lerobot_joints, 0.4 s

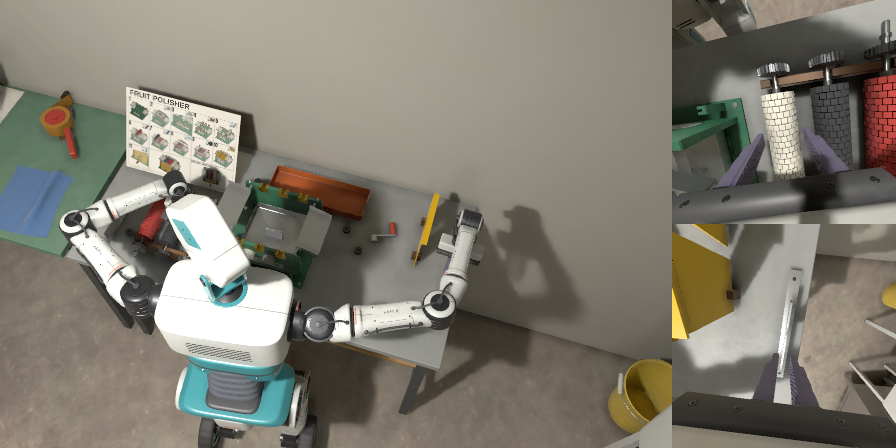R joints 114 78 -118 69 -84 103 2, 353 -602 94, -25 5 -97, -20 -98 1, 19. L joints 85 57 -87 110 -88 85 -136, 428 233 53, -2 -12 -99, 15 98 -12, 71. Torso joints 352. Base. Camera -559 -346 1832, 52 6 -85, 15 -99 2
{"right_j1.pos": 114.4, "right_j2.pos": 78.4, "right_j3.pos": -117.5, "right_j4.pos": 69.5, "right_j5.pos": -84.2, "right_j6.pos": 103.2, "right_j7.pos": 1.6, "right_grip.pos": 15, "left_j1.pos": 85.0, "left_j2.pos": 57.0, "left_j3.pos": -86.9, "left_j4.pos": 109.8, "left_j5.pos": -88.1, "left_j6.pos": 85.1, "left_j7.pos": -136.1, "left_grip.pos": 56, "t1.pos": 352.0, "forward.pos": 0.0, "left.pos": 0.0, "turn_left.pos": 0.0}

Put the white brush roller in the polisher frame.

{"right_j1.pos": 114.3, "right_j2.pos": 78.4, "right_j3.pos": -117.5, "right_j4.pos": 69.5, "right_j5.pos": -84.2, "right_j6.pos": 103.2, "right_j7.pos": 1.6, "right_grip.pos": 15, "left_j1.pos": 84.6, "left_j2.pos": 56.8, "left_j3.pos": -87.1, "left_j4.pos": 109.7, "left_j5.pos": -88.5, "left_j6.pos": 84.8, "left_j7.pos": -136.1, "left_grip.pos": 37, "t1.pos": 352.0, "forward.pos": -0.1, "left.pos": 0.0, "turn_left.pos": 0.0}
